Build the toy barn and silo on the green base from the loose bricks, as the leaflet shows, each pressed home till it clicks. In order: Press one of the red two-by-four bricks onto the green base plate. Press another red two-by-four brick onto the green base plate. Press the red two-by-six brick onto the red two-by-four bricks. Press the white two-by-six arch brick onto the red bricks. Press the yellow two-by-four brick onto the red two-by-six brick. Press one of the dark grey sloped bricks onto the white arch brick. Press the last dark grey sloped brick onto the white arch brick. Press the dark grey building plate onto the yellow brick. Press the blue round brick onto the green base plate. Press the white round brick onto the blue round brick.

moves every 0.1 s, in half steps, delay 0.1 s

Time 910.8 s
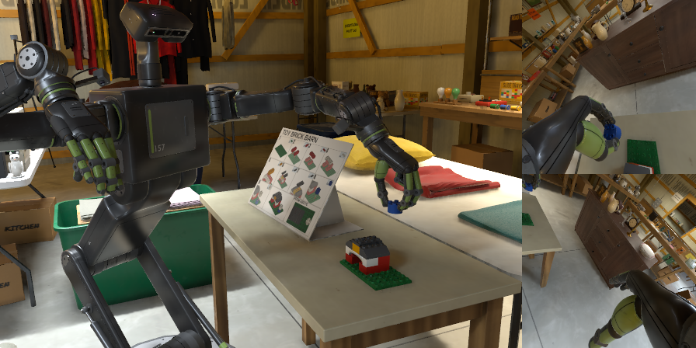C513 R431548444500600500577500436096t515488623i521606624m504606625r487607622l472604602e343532471 L572577492500600500424500565024t515473624i523436625m506434625r490457556l478458551e535525583

L495560509
L495586509
L496594504
L497586503e496540493
L499572501e494532486
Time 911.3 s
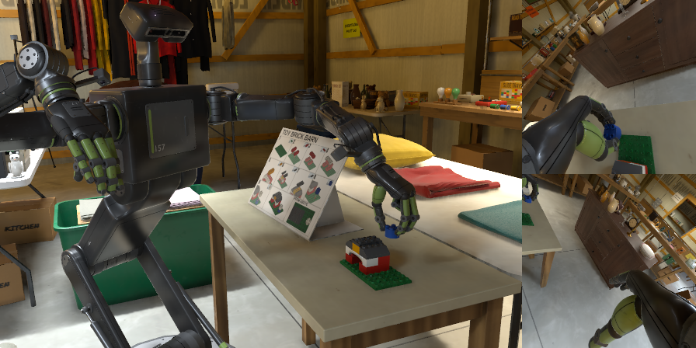C513 R431548444500600500577500436096t515488623i521606624m504606625r487607622l472604602e344532471 L571594493500600500424500565024t515473624i523436625m506434625r490457556l478458551e536534584

L500560503t502476492i498512496m500513495
L499560504t502478493i499511497m500512495
L500546503
L500536503
L499518501
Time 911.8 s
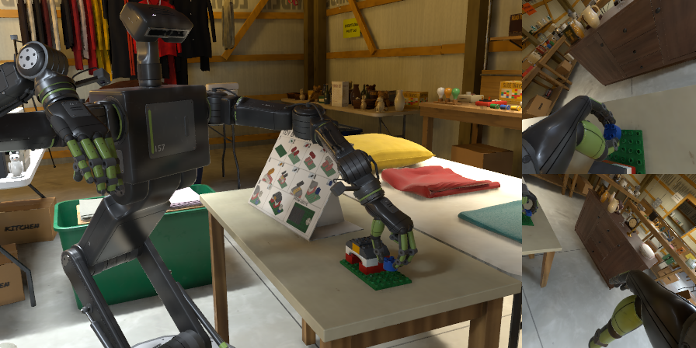C513 R431548444500600500577500436096t515488623i521606624m504606625r487607622l472604602e344532471 L571611493500600500424500565023t515473624i524436625m507433625r490457556l478458551e534543582

hold
hold
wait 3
L502496504
hold
hold
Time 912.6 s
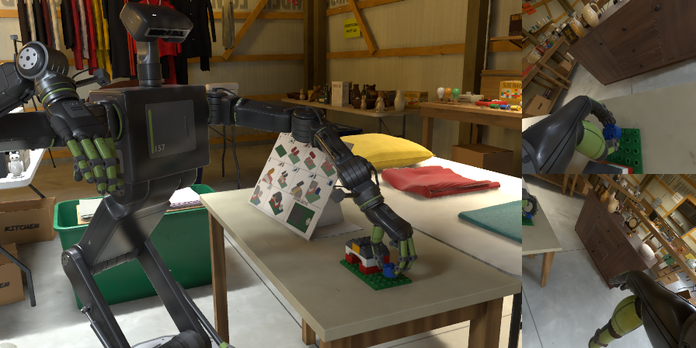C513 R431548444500600500577500436096t515488623i521606624m504606625r487607622l472604602e344532471 L571614493500600500424500565023t515473624i524436625m507433625r490457556l478458551e534544581

L500498503
hold
L500500503
L499508504
L497514506500502497500
L499514504
L500510503
